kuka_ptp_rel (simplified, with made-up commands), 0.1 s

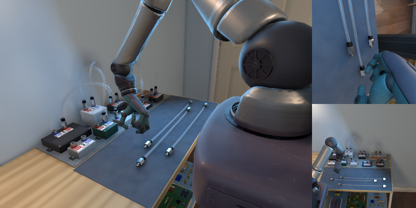R joints 32 57 17 90 -9 65 131, 455 -93 85, 11 58 -81, -86 -35 -37, 16, tips 17 25 107, 17 69 108, 6 44 74, -10 40 66, -22 39 60. Torso joints 755. Base. Camera 81 360 451, 46 -79 -40, -87 -49 -3

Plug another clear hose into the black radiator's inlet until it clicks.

PTP_REL {A1 0.88, A2 0.71, A3 0.26, A4 0.07, A5 2.05, A6 2.01, A7 0.42}
GRIP(16.4)
